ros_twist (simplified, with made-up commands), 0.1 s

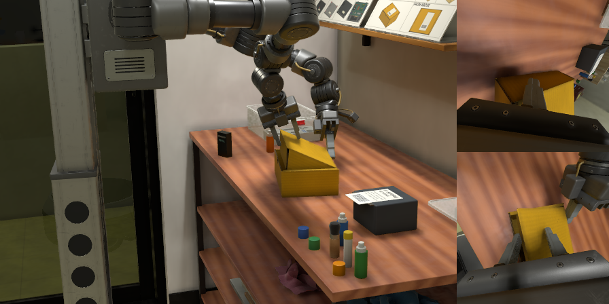R 482 99 907, 34 34 -88, 94 -12 32, 49. L 613 103 844, -9 -64 -76, -10 -76 64, 0. Base. Camera 69 -1836 1406, 12 96 -26, 99 -13 -3

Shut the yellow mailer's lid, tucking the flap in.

right_twist: {linear: {x: -0.024, y: 0.004, z: -0.012}, angular: {x: -0.04, y: 0.19, z: 0.01}}
right_gripper: {position: 0.048}
left_twist: {linear: {x: 0.000, y: 0.000, z: 0.000}, angular: {x: 0.00, y: 0.00, z: 0.00}}
left_gripper: {position: 0.000}
cmd_vel: {linear: {x: 0.000, y: 0.000}, angular: {z: 0.00}}
